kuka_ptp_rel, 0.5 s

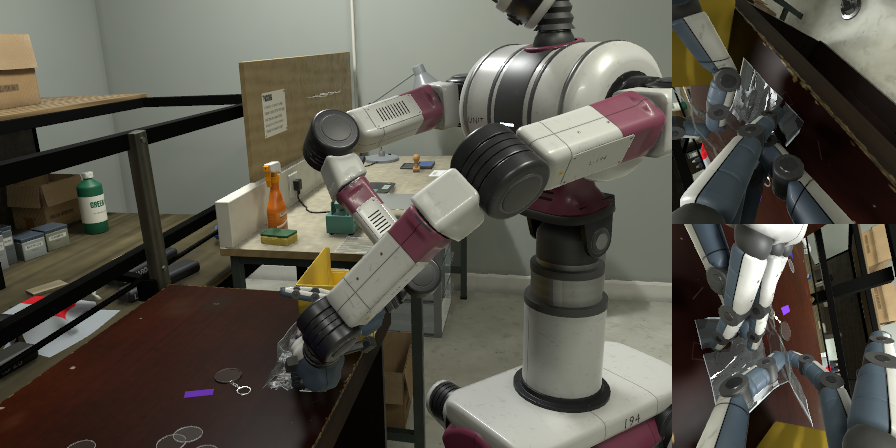R joints 94 4 41 105 23 99 -16, 571 -104 789, 87 -29 -39, 26 -38 89, 0, tips 0 -7 146, 23 95 136, 0 8 149, -23 90 138. L joints 96 0 30 54 15 -44 -112, 597 -44 734, -15 -65 -74, 14 73 -67, 0, tips 0 -28 139, 23 -9 155, 0 -41 157, -23 -10 155. Torso joints 182. Camera 989 828 1292, -45 -85 -28, -88 48 -6

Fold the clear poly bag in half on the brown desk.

R: PTP_REL {A1 0.24, A2 0.07, A3 0.58, A4 0.84, A5 0.46, A6 0.10, A7 0.09}
L: PTP_REL {A1 0.82, A2 0.59, A3 0.33, A4 1.49, A5 0.01, A6 0.90, A7 -0.50}
